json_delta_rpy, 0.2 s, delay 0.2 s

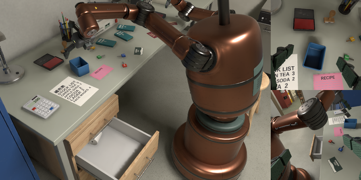R 530 -21 1062, -22 88 -42, 97 25 2, 138. L 718 431 920, 57 -16 -81, -27 -96 0, 120. Camera -155 1200 1648, 41 -63 -66, -83 -55 0

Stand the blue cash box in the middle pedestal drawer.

{"left": {"position": {"x": 0.2, "y": -0.6, "z": 0.0}}}
